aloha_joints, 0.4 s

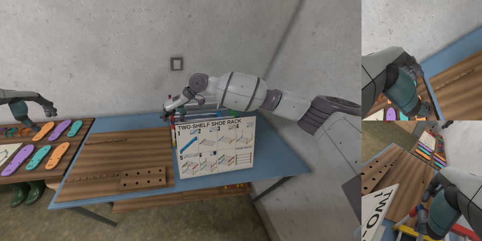R joints 92 42 -80 101 100 -56 -34, 668 -26 217, 1 7 -100, 8 99 7, 10, tips 24 36 133, 26 79 135, 9 54 81. L joints 84 88 -60 113 -104 63 -151, 618 510 335, -3 -2 -100, -100 -1 3, 70, tips 21 -13 153, 30 -103 154, 6 -103 155. Torso joints 513. Base. Head -7 43. Camera 174 -10 690, 72 -9 -69, -12 -99 0
[1.462, 1.540, -1.055, 1.979, -1.815, 1.095, -2.633, 0.59, 0.021, -0.013, 0.153, 0.030, -0.103, 0.154, 0.006, -0.103, 0.155, 1.609, 0.741, -1.388, 1.761, 1.744, -0.984, -0.602, 0.08, 0.024, 0.036, 0.133, 0.026, 0.079, 0.135, 0.009, 0.054, 0.081, 0.513, 0.000, 0.000, 0.000, -0.121, 0.759]

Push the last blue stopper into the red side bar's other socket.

[1.463, 1.540, -1.054, 1.980, -1.815, 1.095, -2.632, 0.59, 0.022, -0.013, 0.153, 0.030, -0.103, 0.154, 0.006, -0.103, 0.155, 1.641, 0.721, -1.412, 1.759, 1.707, -1.028, -0.555, 0.09, 0.024, 0.036, 0.133, 0.026, 0.079, 0.135, 0.009, 0.054, 0.092, 0.513, 0.000, 0.000, 0.000, -0.120, 0.759]
